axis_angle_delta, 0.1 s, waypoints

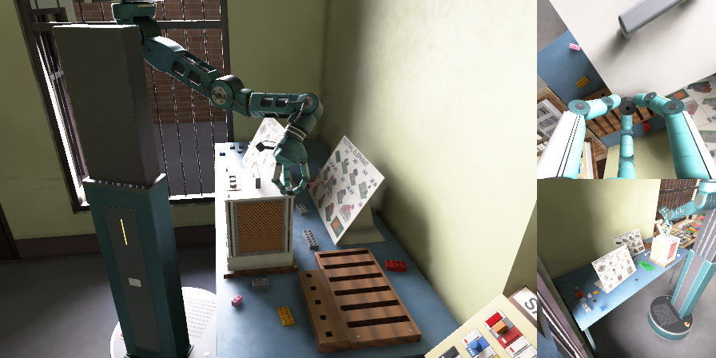R -66 -521 1056, 0 0 -100, 81 -58 0, 24, tips 0 -19 152, 19 11 152, -18 10 152. Base. Camera -1011 -712 1565, 86 23 -44, 26 -97 -1

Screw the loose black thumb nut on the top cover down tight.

position: 0.1 0.0 0.0; rotation: 0.01 0.01 1.00 11.2; gripper: 3.1; thumb: 0.0 -0.6 0.0; index: 0.4 0.2 0.0; middle: -0.4 0.2 0.0
base: 0.0 0.0 0.0
